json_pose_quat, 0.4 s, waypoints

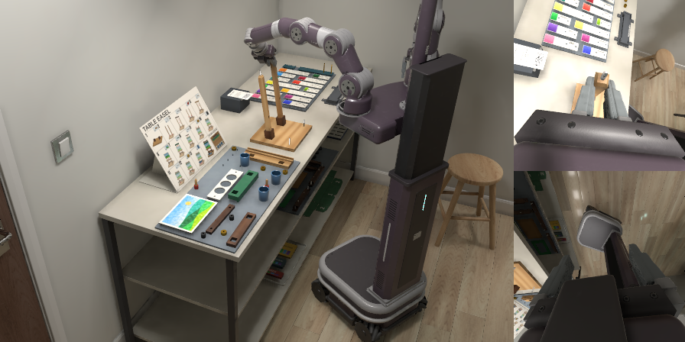R 227 -365 1066, -11 12 -99, -81 -58 2, 94. L 610 168 1130, 23 -63 -74, -85 -50 16, 19. Base. Camera -1256 1584 2112, 68 -48 -56, -58 -81 0
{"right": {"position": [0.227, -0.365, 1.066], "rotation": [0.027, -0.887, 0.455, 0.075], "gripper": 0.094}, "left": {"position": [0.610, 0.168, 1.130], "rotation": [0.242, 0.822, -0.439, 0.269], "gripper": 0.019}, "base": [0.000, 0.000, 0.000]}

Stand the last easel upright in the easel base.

{"left": {"position": [0.608, 0.165, 1.116], "rotation": [0.246, 0.823, -0.438, 0.267], "gripper": 0.000}}
